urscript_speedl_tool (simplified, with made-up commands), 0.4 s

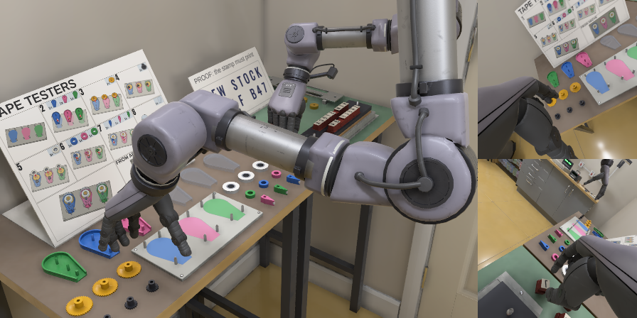R 115 649 1191, -1 100 -3, -44 -3 -90, 14, tips 15 26 124, 22 67 126, 5 43 74, -11 40 66, -27 37 59. L -141 540 662, 17 98 -8, 83 -19 -53, 96, tips 15 12 123, 26 -105 124, 5 -106 125, -16 -106 122, -40 -102 103. Base. Camera 708, -1 51 86, 100 2 0

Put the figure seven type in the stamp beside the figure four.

right: speedl(in_tool([-0.002, 0.001, 0.025, 0.00, 0.00, -0.03]), a=5)
right: rq_move(218)
right: set_thumb([0.000, 0.000, 0.000])
right: set_index([0.000, 0.000, 0.000])
right: set_middle([0.000, 0.000, 0.000])
right: set_ring([0.000, 0.000, 0.000])
right: set_little([0.000, 0.000, 0.000])
left: speedl(in_tool([0.000, 0.000, 0.000, 0.00, 0.00, 0.00]), a=5)
left: rq_move(0)
left: set_thumb([0.000, 0.000, 0.000])
left: set_index([0.000, 0.000, 0.000])
left: set_middle([0.000, 0.000, 0.000])
left: set_ring([0.000, 0.000, 0.000])
left: set_little([0.000, 0.000, 0.000])
set_base([0.000, 0.000, 0.000])
